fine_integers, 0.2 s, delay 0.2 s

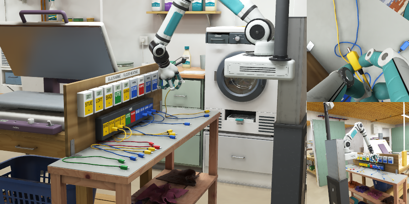R 511 -134 188, -17 -54 -82, 25 79 -57, 39, tips 0 28 101, 13 -1 144, 16 22 108, -16 22 108, -13 -2 143. Base. Camera -346 2206 562, 38 -91 -18, -92 -38 0
51097,-13442,18795,-4390,-28854,8971,3880,0,2824,10054,1251,-142,14365,1587,2179,10790,-1597,2178,10847,-1284,-201,14342,0,0,0

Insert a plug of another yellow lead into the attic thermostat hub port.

50785,-3374,18395,121,-30000,9424,3859,0,2826,10046,305,-106,13788,1596,2191,10807,-1571,2209,10775,-358,-137,13844,4,20,0
